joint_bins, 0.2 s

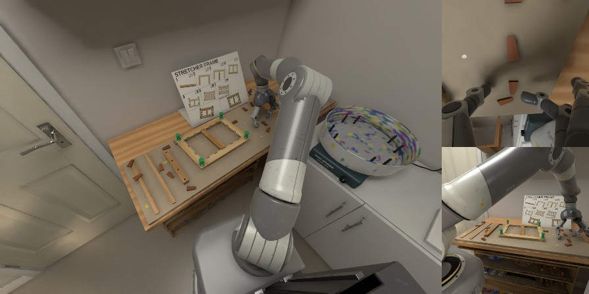R joints 44 50 30 70 -65 94 38, 601 -351 47, -23 -16 -96, 27 -96 9, 59, tips 0 -62 176, 30 112 166, 0 20 159, -30 111 168. Torso joints 707. Camera 11 130 691, 59 -22 -78, -35 -94 0

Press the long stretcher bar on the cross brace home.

128 128 128 128 128 128 128 107 128 128 128 128 126 129 128 128 128 128 127 129 128
